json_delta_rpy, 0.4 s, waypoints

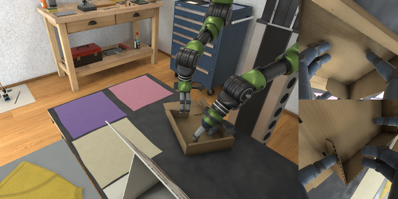R 471 13 48, 33 48 -81, 47 66 58, 40, tips 0 -29 130, 12 28 131, -12 28 131. L 468 135 22, 1 -25 -97, 99 14 -3, 64, tips 0 41 145, 12 -40 147, -12 -40 146. Base. Camera 962 540 617, -43 -70 -58, -86 51 1

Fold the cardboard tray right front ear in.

{"right": {"position": {"x": -29.1, "y": -29.2, "z": 20.0}, "rotation": {"roll": 0.0, "pitch": 0.0, "yaw": -9.2}, "thumb": {"thumb_x": 0.0, "thumb_y": -0.3, "thumb_z": -0.6}, "index": {"index_x": 0.0, "index_y": -0.1, "index_z": 0.4}, "middle": {"middle_x": 0.0, "middle_y": -0.1, "middle_z": 0.1}}, "left": {"position": {"x": -3.2, "y": -1.1, "z": -13.7}, "rotation": {"roll": -0.3, "pitch": -1.4, "yaw": 0.2}, "grip": 0.53, "thumb": {"thumb_x": 0.0, "thumb_y": -0.1, "thumb_z": 0.4}, "index": {"index_x": 0.0, "index_y": -4.0, "index_z": 2.0}, "middle": {"middle_x": 0.0, "middle_y": -0.1, "middle_z": 0.2}}}
